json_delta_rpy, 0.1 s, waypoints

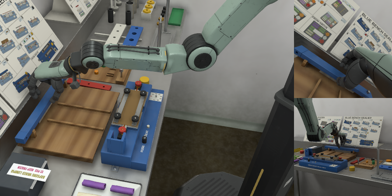R 501 614 111, 21 18 -96, 74 61 27, 39, tips 19 27 148, 31 85 150, 8 85 150, -14 48 79. Base. Camera -379 912 855, 57 -50 -65, -63 -77 4

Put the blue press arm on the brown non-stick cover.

{"arm": {"position": {"x": 2.2, "y": 2.3, "z": -14.2}, "rotation": {"roll": -0.3, "pitch": 0.0, "yaw": -0.4}, "thumb": {"thumb_x": 0.2, "thumb_y": -0.5, "thumb_z": 0.0}, "index": {"index_x": 0.0, "index_y": 0.1, "index_z": 0.0}, "middle": {"middle_x": 0.0, "middle_y": 0.2, "middle_z": 0.0}, "ring": {"ring_x": 0.0, "ring_y": 0.2, "ring_z": -0.3}}, "base": {"forward": -0.2, "left": 0.0, "turn_left": 0.0}}
